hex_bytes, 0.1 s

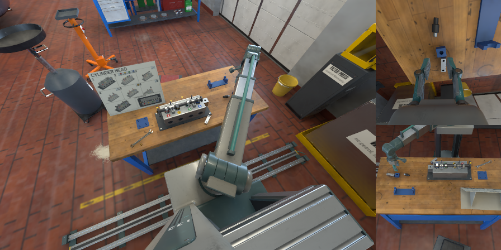R 372 646 730, 0 100 -1, -22 0 98, 38. Base. Head -20 60. Camera 777, 0 87 50, 100 0 0

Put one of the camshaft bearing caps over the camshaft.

71382C8717E97F28149A6800800800800800
